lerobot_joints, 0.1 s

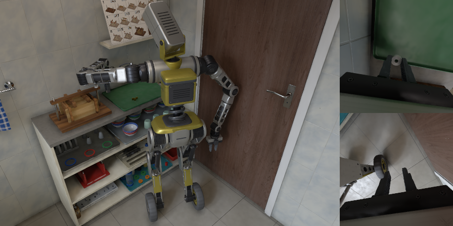R joints 16 45 -112 70 0 -23 106, 81 -330 466, 0 0 -100, 0 -100 0, 30. L joints 68 63 -75 91 80 -85 -39, 457 365 876, 0 0 -100, -91 -41 0, 23. Torso joints 411. Base. Camera -1228 371 1743, 81 -22 -55, -27 -96 0
{"right_j1.pos": 16.2, "right_j2.pos": 44.9, "right_j3.pos": -112.2, "right_j4.pos": 69.8, "right_j5.pos": 0.0, "right_j6.pos": -22.7, "right_j7.pos": 105.6, "right_grip.pos": 27, "left_j1.pos": 67.8, "left_j2.pos": 63.1, "left_j3.pos": -75.1, "left_j4.pos": 91.2, "left_j5.pos": 80.1, "left_j6.pos": -85.0, "left_j7.pos": -38.9, "left_grip.pos": 21, "t1.pos": 411.0, "forward.pos": 0.0, "left.pos": 0.0, "turn_left.pos": 0.0}

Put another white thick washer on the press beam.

{"right_j1.pos": 16.2, "right_j2.pos": 44.9, "right_j3.pos": -112.2, "right_j4.pos": 69.8, "right_j5.pos": 0.0, "right_j6.pos": -22.7, "right_j7.pos": 105.6, "right_grip.pos": 27, "left_j1.pos": 68.7, "left_j2.pos": 71.0, "left_j3.pos": -73.3, "left_j4.pos": 97.5, "left_j5.pos": 82.8, "left_j6.pos": -87.2, "left_j7.pos": -43.4, "left_grip.pos": 0, "t1.pos": 411.1, "forward.pos": 0.0, "left.pos": 0.0, "turn_left.pos": 0.0}
